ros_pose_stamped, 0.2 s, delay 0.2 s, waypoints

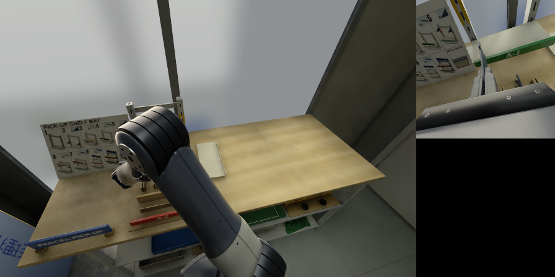R 603 244 197, 83 -11 -55, -13 -99 1, 3. Base. Camera 20 127 782, 70 -25 -67, -33 -94 0
pose: {position: {x: 0.6028, y: 0.2438, z: 0.1966}, orientation: {x: 0.880, y: -0.053, z: 0.471, w: 0.035}}
gripper: {position: 0.0028}
base: {forward: 0.0000, left: 0.0000, turn_left: 0.000}

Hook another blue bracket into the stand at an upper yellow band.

pose: {position: {x: 0.6874, y: 0.2612, z: 0.2404}, orientation: {x: 0.884, y: -0.049, z: 0.464, w: 0.026}}
gripper: {position: 0.0000}
base: {forward: -0.0001, left: -0.0006, turn_left: 0.000}
